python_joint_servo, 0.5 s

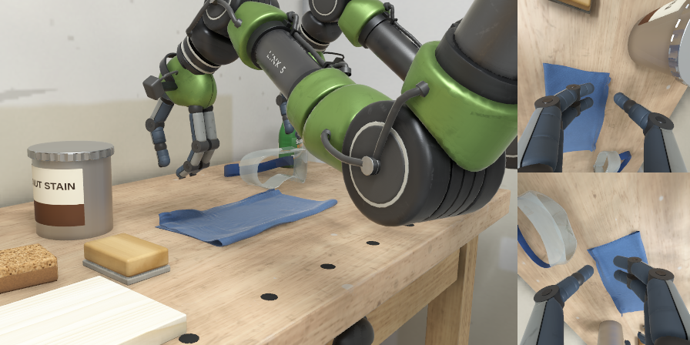R joints 0 26 103 -11 -85 -165, 660 -241 131, 9 1 -100, -95 31 -8, 28, tips 0 -23 146, 12 22 146, -12 22 146. L joints -22 27 93 -20 -72 -157, 681 36 103, 20 0 -98, 98 7 20, 28, tips 0 23 146, 12 -22 147, -12 -22 147. Torso joints 623. Camera 94 594 247, 60 -77 -19, -79 -62 2
right.servo_j([-0.003, 0.458, 1.791, -0.200, -1.489, -2.875])
right.gripper.move(0.028)
right.move_thumb(0.000, -0.023, 0.146)
right.move_index(0.012, 0.022, 0.146)
right.move_middle(-0.012, 0.022, 0.146)
left.servo_j([-0.375, 0.475, 1.626, -0.357, -1.263, -2.736])
left.gripper.move(0.028)
left.move_thumb(0.000, 0.023, 0.146)
left.move_index(0.012, -0.022, 0.147)
left.move_middle(-0.012, -0.022, 0.147)
torso.move(0.623)

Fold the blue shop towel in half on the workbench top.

right.move_middle(-0.012, 0.022, 0.147)
left.servo_j([-0.381, 0.415, 1.443, -0.486, -0.833, -2.611])
left.move_thumb(0.000, 0.024, 0.146)
